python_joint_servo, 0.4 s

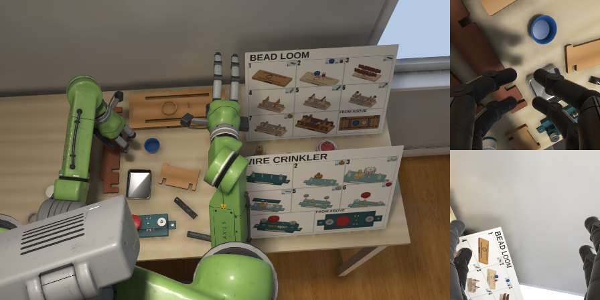R joints -10 -61 96 97 159 74 169, 540 -119 437, 93 15 -34, 36 -11 93, 126, tips 18 -74 147, 18 74 147, -18 74 147, -18 -74 147. L joints 1 -11 73 43 64 -139 125, 500 165 122, -7 -18 -98, -33 -93 19, 17, tips 18 16 147, 18 -17 146, -18 -17 146, -18 17 147. Torso joints 756. Base. Camera -25 -194 1469, 37 4 -93, 12 -99 0
right.servo_j([-0.174, -1.060, 1.680, 1.696, 2.771, 1.290, 2.958])
right.gripper.move(0.126)
right.move_thumb(0.018, -0.074, 0.147)
right.move_index(0.018, 0.074, 0.147)
right.move_middle(-0.018, 0.074, 0.147)
right.move_ring(-0.018, -0.074, 0.147)
left.servo_j([0.025, -0.200, 1.276, 0.745, 1.109, -2.420, 2.180])
left.gripper.move(0.017)
left.move_thumb(0.018, 0.016, 0.147)
left.move_index(0.018, -0.017, 0.146)
left.move_middle(-0.018, -0.017, 0.146)
left.move_ring(-0.018, 0.017, 0.147)
torso.move(0.756)
base.move(0.000, 0.000, 0.000)

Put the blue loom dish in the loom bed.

right.servo_j([-0.175, -1.063, 1.679, 1.701, 2.772, 1.290, 2.958])
left.servo_j([-0.066, -0.042, 1.121, 0.681, 1.012, -2.273, 2.157])
left.gripper.move(0.018)
left.move_thumb(0.018, 0.017, 0.147)
left.move_ring(-0.018, 0.017, 0.146)
